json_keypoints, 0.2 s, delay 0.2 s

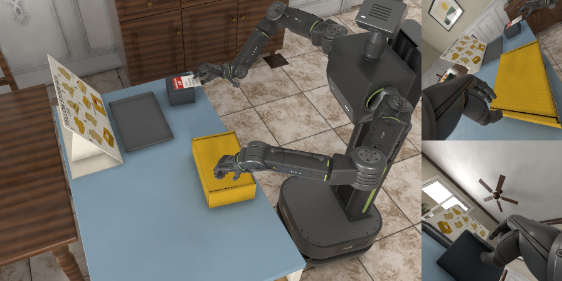R 587 -371 896, 91 12 -41, 40 5 91, 17, tips 12 19 104, 13 60 105, 5 37 62, -8 34 55, -18 33 50. L 614 216 977, 0 0 -100, -64 77 0, 24, tips 13 -21 105, 18 -57 105, 4 -57 106, -10 -58 102, -23 -60 92. Base. Camera 865 989 2046, -16 -65 -74, -97 25 -1
{"right": {"points": [478.2, -385.4, 944.7, 579.4, -371.6, 879.1, 594.3, -369.6, 912.8], "thumb": [12.4, 18.6, 104.1], "index": [12.9, 59.6, 105.5], "middle": [5.3, 36.7, 62.1], "ring": [-8.1, 33.8, 55.5], "little": [-18.3, 32.7, 50.3]}, "left": {"points": [614.5, 216.5, 1097.4, 600.4, 233.4, 977.5, 628.4, 199.6, 977.4], "thumb": [13.0, -20.8, 104.6], "index": [17.6, -57.2, 105.3], "middle": [3.7, -57.5, 105.7], "ring": [-10.2, -58.1, 102.2], "little": [-23.2, -59.8, 91.9]}, "base": [0.0, 0.0, 0.000]}

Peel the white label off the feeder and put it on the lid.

{"right": {"points": [478.3, -385.5, 944.5, 581.4, -371.5, 883.1, 592.5, -370.0, 908.3], "thumb": [12.5, 24.2, 104.1], "index": [13.0, 50.3, 105.6], "middle": [5.3, 36.7, 62.2], "ring": [-8.2, 33.8, 55.5], "little": [-18.1, 32.8, 50.4]}, "left": {"points": [614.9, 216.5, 1097.4, 600.7, 233.4, 977.4, 628.9, 199.4, 977.4], "thumb": [13.1, -20.5, 104.7], "index": [17.6, -56.7, 105.0], "middle": [3.7, -57.4, 105.7], "ring": [-10.2, -58.7, 102.2], "little": [-23.1, -59.7, 91.8]}, "base": [0.1, 0.1, 0.000]}
